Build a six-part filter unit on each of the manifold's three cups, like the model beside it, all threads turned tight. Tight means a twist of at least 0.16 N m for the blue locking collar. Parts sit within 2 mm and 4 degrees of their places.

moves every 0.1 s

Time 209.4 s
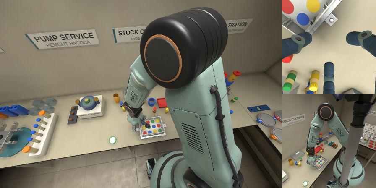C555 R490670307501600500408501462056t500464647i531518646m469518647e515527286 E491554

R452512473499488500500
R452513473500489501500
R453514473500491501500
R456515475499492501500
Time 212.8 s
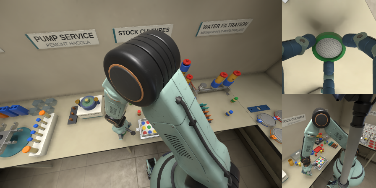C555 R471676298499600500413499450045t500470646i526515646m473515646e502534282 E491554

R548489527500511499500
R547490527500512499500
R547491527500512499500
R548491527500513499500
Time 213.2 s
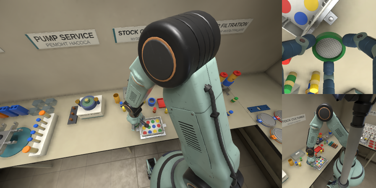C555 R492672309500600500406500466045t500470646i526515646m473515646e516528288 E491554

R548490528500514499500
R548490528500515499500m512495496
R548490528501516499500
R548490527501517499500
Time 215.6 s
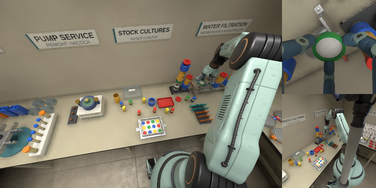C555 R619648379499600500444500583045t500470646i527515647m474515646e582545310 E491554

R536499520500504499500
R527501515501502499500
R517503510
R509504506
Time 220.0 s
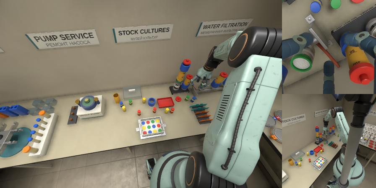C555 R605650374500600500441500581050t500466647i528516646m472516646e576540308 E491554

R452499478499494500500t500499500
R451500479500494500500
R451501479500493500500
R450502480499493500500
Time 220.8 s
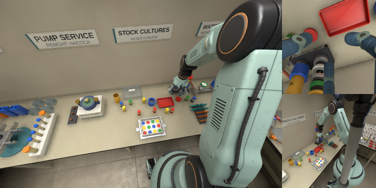C555 R561651357501600500426500567053t500465647i530517646m470517646e555526297 E491554

R448502489499492501500
R447502492499491500500
R447501494500491500500
R447502496500492501500
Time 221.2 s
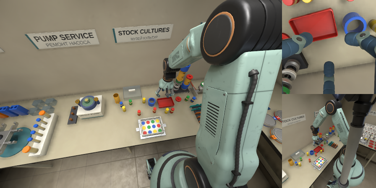C555 R538652354501600500418501557053t500465647i530517646m470517646e545525295 E491554

R447502498500492501500
R446502500500492501500
R446502502500492501500
R447502504500492501500
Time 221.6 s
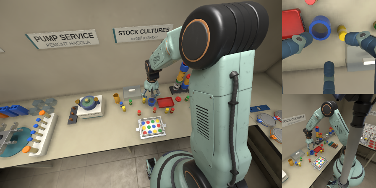C555 R518652354501600500412501548053t500465647i530517646m470517646e534528297 E491554

R447502506500493501500
R447502508500493501500
R447503509500493501500
R448504509500493501500
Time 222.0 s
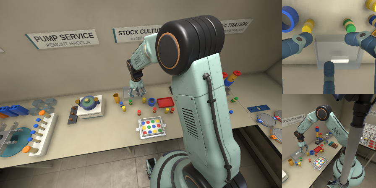C555 R492653357501600500407501537053t500465647i530517646m470517646e523534300 E491554

R448505509500494501500
R447506509500495500500
R449509509500495500500
R452512509500496501500
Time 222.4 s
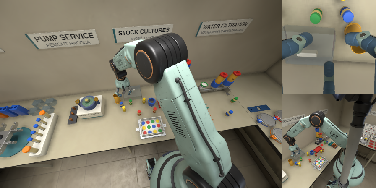C555 R469656361501600499404501529053t500465647i530517646m470517646e511545304 E491554

R458514508500497501500
R468517506
R477518503501499501500
R488515502
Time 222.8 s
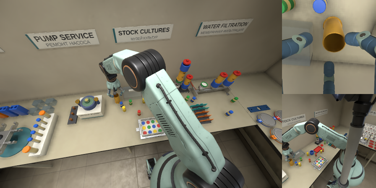C555 R455663364501600499403501526053t500465647i530517646m470517646e502557307 E491554

R495510501
R499505500
hold
hold
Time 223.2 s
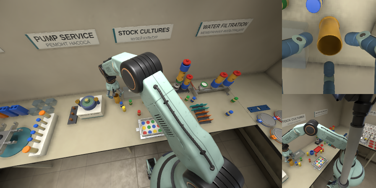C555 R453666364500600500403500526053t500465647i530517646m470517646e501559307 E491554

R499508503
R498516505
R499524503
R500527501
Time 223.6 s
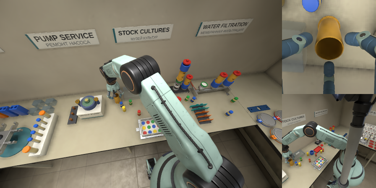C555 R453672365500600500403500526053t500465647i530517646m470517646e500563309 E491554

R500527500
R500525500
R500520500
R500515500t500506500i495498500m504497500
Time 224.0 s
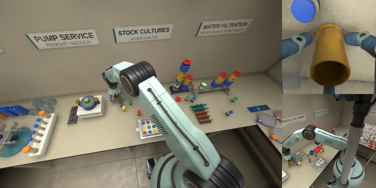C555 R453682365500600500403500526053t500465647i530517646m470517646e498570311 E491554

R500509500t500502500i499500500m501499500
R500506500t500505499i494497499m505497499
R500503500t500505500i496498500m503498500
hold
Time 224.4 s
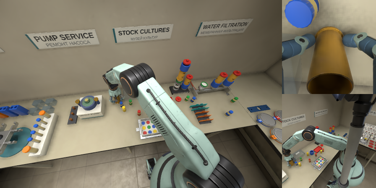C555 R453685365500600500403500526045t500469646i526515646m473515646e498572311 E491554

Rt500504501i497498501m503499501
Rt500501500i500499500m500500501
Rt500504498i496497498m504498498
Rt500507497i491494496m508495496
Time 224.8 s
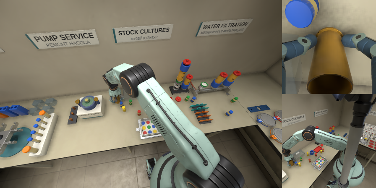C555 R453685365500600500403500526041t500472647i525515647m475515647e498572311 E491554

R500499500t500509496i489493495m511494495
R500492500t500508497m509494497
R500484500
R500473500
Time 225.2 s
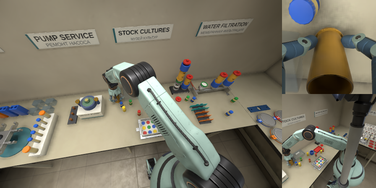C555 R453682366500600500403500526039t500473646i524514646m476514646e498570311 E491554

R503465499
R515462497
R529465495500501500500
R541472493500503500500
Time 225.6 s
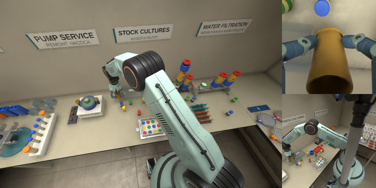C555 R459667364500600501403500526039t500473646i523514646m476514646e504556307 E491554

R548479492499504499500
R551484491499505499500
R552486491499505500500
R552487491500505500500
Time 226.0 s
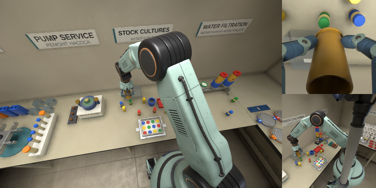C555 R481659360499600500405499533039t500473646i523514646m476514646e517541304 E491554

R552488491500506499500
R551490491500507499500
R552490492499507499500
R553490493499507499500m510495496
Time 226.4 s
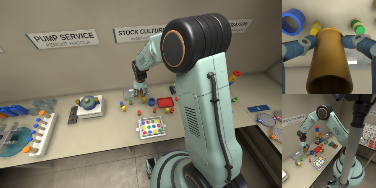C555 R500655357499600500409499540039t500473646i523514646m476514646e529531299 E491554

R553490494500507499500
R553490496500508499500
R553490498500508499500
R553490501499508500500
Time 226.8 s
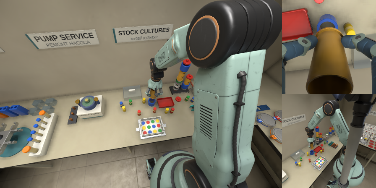C555 R523651354500600500414500551039t500473646i524514646m476514646e540525295 E491554

R552490503499508500500
R553491505500508499500
R552491507500508499500
R552490509500509499500
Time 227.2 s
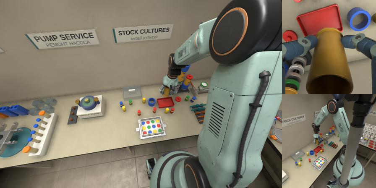C555 R546647355499600500420500560039t500473646i524514646m476514646e550523293 E491554

R551490510500509499500
R551490513500508499500
R551490515500507499500
R550491517500507499500
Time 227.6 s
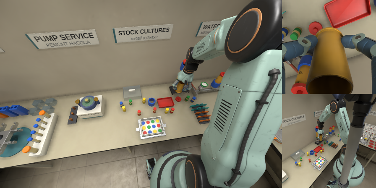C555 R571641361500600500430500571039t500473646i524514646m476514646e559525295 E491554

R550491518500508499500i491493496
R549491520500507499500
R549491521500506500500
R548493521500506500500
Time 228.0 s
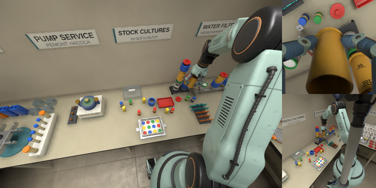C555 R593637369499600499437500578039t500473646i524514646m476514646e568530300 E491554

R548494521501506499500
R548495521501505499500
R549497522500505499500
R546501521500504500500
